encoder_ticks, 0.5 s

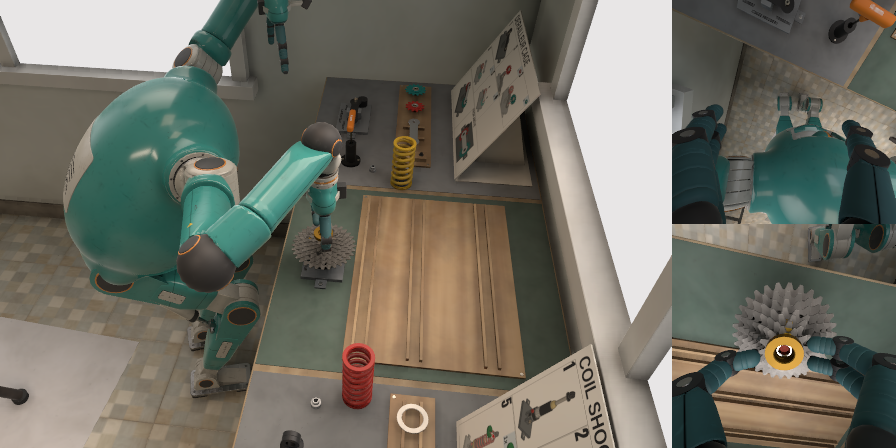R joints 121 125 -57 134 -57 101 139, 319 -362 89, 0 -1 -100, 10 99 -1, 46, tips 0 -32 129, 12 31 131, -12 31 131. L joints 161 68 -63 112 -39 111 5, 313 119 251, 0 0 -100, 0 -100 0, 126, tips 0 75 145, 12 -74 147, -12 -74 147. Torso joints 259. Base. Camera 158 -1207 958, 16 70 -70, 98 -22 0
3424,3466,1396,3572,1401,3199,3634,46,0,-32,129,12,31,131,-12,31,131,3878,2820,1331,3324,1601,3310,2099,126,0,75,145,12,-74,147,-12,-74,147,259,0,0,2048

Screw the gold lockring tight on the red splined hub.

3464,3455,1408,3519,1419,3266,3619,46,0,-33,130,12,32,131,-12,31,130,3879,2819,1331,3324,1601,3310,2100,126,0,75,145,12,-74,147,-12,-74,147,259,0,0,2048
